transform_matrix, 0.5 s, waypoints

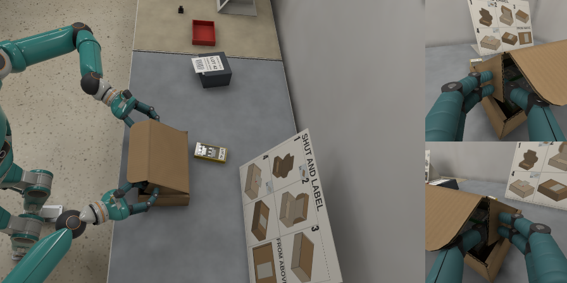R 617 -149 112, 81 53 -26, 55 -84 0, 4, tips 0 -11 145, 12 12 146, -12 9 146. L 609 72 109, 83 -49 -27, -50 -86 0, 5, tips 0 10 146, 12 -13 147, -12 -10 146. Base. Camera 657 -546 1045, 13 52 -85, 99 -3 13
right matrix: 0.221 0.546 0.808 0.617 0.139 -0.838 0.528 -0.149 0.965 -0.004 -0.261 0.112; gripper: 0.004; thumb: 0.000 -0.011 0.145; index: 0.012 0.012 0.146; middle: -0.012 0.009 0.146
left matrix: 0.235 -0.503 0.832 0.609 -0.131 -0.865 -0.485 0.072 0.963 0.005 -0.269 0.109; gripper: 0.005; thumb: 0.000 0.010 0.146; index: 0.012 -0.013 0.147; middle: -0.012 -0.010 0.146
base: 0.000 0.000 0.000

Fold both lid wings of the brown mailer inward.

right matrix: 0.222 0.548 0.807 0.620 0.145 -0.837 0.528 -0.148 0.964 -0.001 -0.265 0.111; gripper: 0.011; thumb: 0.000 -0.013 0.144; index: 0.012 0.015 0.145; middle: -0.012 0.012 0.145
left matrix: 0.240 -0.507 0.828 0.611 -0.140 -0.862 -0.487 0.071 0.961 0.002 -0.278 0.107; gripper: 0.016; thumb: 0.000 0.017 0.145; index: 0.012 -0.016 0.146; middle: -0.012 -0.016 0.147
